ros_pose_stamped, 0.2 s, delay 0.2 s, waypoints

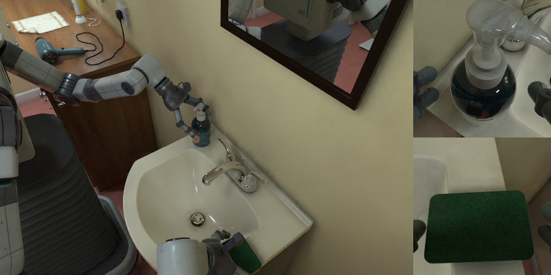R 411 -658 28, 64 -6 -77, -10 -100 0, 112, tips 0 -65 146, 12 64 146, -12 64 147. L 563 -250 87, 38 -64 -67, -86 -50 0, 89, tips 0 54 146, 12 -51 147, -12 -51 147. Camera 192 -834 735, 39 57 -72, 82 -57 0
right_pose: {position: {x: 0.4115, y: -0.6577, z: 0.0281}, orientation: {x: 0.939, y: -0.046, z: 0.342, w: 0.016}}
right_gripper: {position: 0.1121}
right_thumb: {thumb_x: 0.0000, thumb_y: -0.0653, thumb_z: 0.1458}
right_index: {index_x: 0.0115, index_y: 0.0639, index_z: 0.1465}
right_middle: {middle_x: -0.0115, middle_y: 0.0640, middle_z: 0.1466}
left_pose: {position: {x: 0.5633, y: -0.2501, z: 0.0871}, orientation: {x: 0.791, y: -0.456, z: 0.354, w: 0.202}}
left_gripper: {position: 0.0886}
left_thumb: {thumb_x: 0.0000, thumb_y: 0.0545, thumb_z: 0.1457}
left_index: {index_x: 0.0115, index_y: -0.0513, index_z: 0.1468}
left_middle: {middle_x: -0.0115, middle_y: -0.0512, middle_z: 0.1467}

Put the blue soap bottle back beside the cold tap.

right_pose: {position: {x: 0.4237, y: -0.6346, z: 0.0825}, orientation: {x: 0.928, y: 0.010, z: 0.371, w: 0.027}}
right_gripper: {position: 0.1130}
right_thumb: {thumb_x: 0.0000, thumb_y: -0.0659, thumb_z: 0.1459}
right_index: {index_x: 0.0115, index_y: 0.0640, index_z: 0.1464}
right_middle: {middle_x: -0.0115, middle_y: 0.0649, middle_z: 0.1464}
left_pose: {position: {x: 0.5405, y: -0.2109, z: 0.1265}, orientation: {x: 0.790, y: -0.457, z: 0.353, w: 0.205}}
left_gripper: {position: 0.0922}
left_thumb: {thumb_x: 0.0000, thumb_y: 0.0550, thumb_z: 0.1457}
left_index: {index_x: 0.0115, index_y: -0.0539, index_z: 0.1466}
left_middle: {middle_x: -0.0115, middle_y: -0.0536, middle_z: 0.1465}
